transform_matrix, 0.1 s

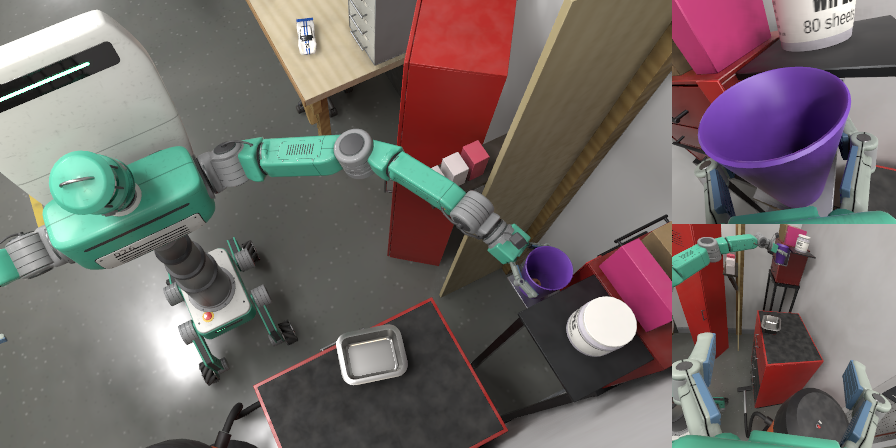R 399 -296 1495, 32 90 -31, 95 -32 4, 116. L 706 801 1373, 89 38 -26, 39 -92 0, 91. Base. Camera 861 274 2584, -37 13 -92, 45 89 -5
right matrix: 0.063 0.946 0.317 0.399 0.305 -0.321 0.897 -0.296 0.950 0.040 -0.309 1.495; gripper: 0.116
left matrix: 0.240 0.394 0.887 0.706 0.101 -0.919 0.381 0.801 0.966 -0.001 -0.260 1.373; gripper: 0.091
base: 0.000 0.000 0.000

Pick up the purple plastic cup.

left matrix: 0.239 0.395 0.887 0.704 0.101 -0.918 0.382 0.800 0.966 -0.002 -0.259 1.379; gripper: 0.079
